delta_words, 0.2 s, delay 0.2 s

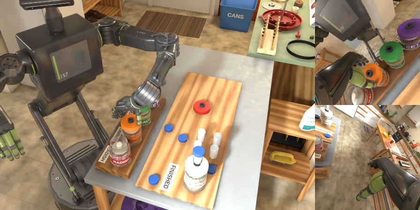R -446 710 610, 0 100 0, 66 0 -76, 96, tips 15 -12 123, 21 106 124, 4 106 125, -13 107 122, -28 104 102. L -108 842 840, 0 100 1, 79 1 -62, 67, tips 17 -8 127, 21 -92 127, 4 -89 125, -13 -94 122, -28 -95 107. Base. Camera 991, 0 68 74, 100 0 0

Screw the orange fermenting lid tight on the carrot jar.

R near 1 tipaway 0 L left 1 up 31 ccw 5 open 29t497518497i500489498m500486499r500492499l500494497 B500500500
